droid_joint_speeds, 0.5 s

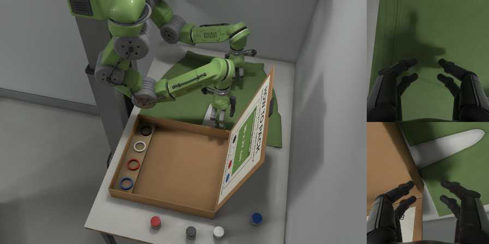R joints -12 -34 62 94 110 152 53, 404 -155 101, 14 -8 -99, 30 95 -4, 53, tips 18 -35 147, 18 34 147, -18 34 147, -18 -34 147. L joints -13 -32 64 81 118 145 -115, 408 140 62, 4 6 -100, 37 -93 -4, 42, tips 18 29 147, 18 -29 147, -18 -29 147, -18 29 147. Torso joints 688. Base. Camera 442 -1017 1220, -14 58 -80, 97 23 0

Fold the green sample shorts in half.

[-0.29, 0.27, -0.08, -0.21, -0.15, 0.01, 0.71, 0.58, 0.000, 0.000, 0.000, 0.000, 0.000, 0.000, 0.000, 0.000, 0.000, 0.000, 0.000, 0.000, 0.10, 0.19, -0.14, -0.03, -0.11, 0.00, 0.37, 0.67, 0.000, 0.000, 0.000, 0.000, 0.000, 0.000, 0.000, 0.000, 0.000, 0.000, 0.000, 0.000, -0.001, 0.000, 0.000, 0.000]
